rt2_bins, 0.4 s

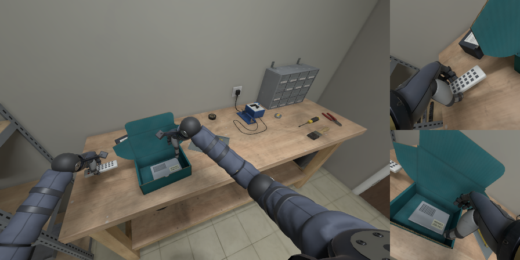R 608 -58 172, -2 15 -99, 99 16 0, 76, tips 15 0 125, 21 91 126, 4 92 125, -13 91 121, -27 86 110. L 655 301 96, 7 1 -100, -99 -13 -7, 35, tips 16 -21 124, 20 -71 125, 4 -70 125, -13 -70 121, -28 -66 109. Base. Camera 132 -24 679, 73 -21 -64, -28 -96 0

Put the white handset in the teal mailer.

0 146 80 180 167 135 129 145 128 137 128 128 117 128 128 117 128 128 116 128 127 118 128 89 68 146 127 127 130 202 128 131 129 128 126 129 128 127 129 128 128 128 128 128 128 128 128 128
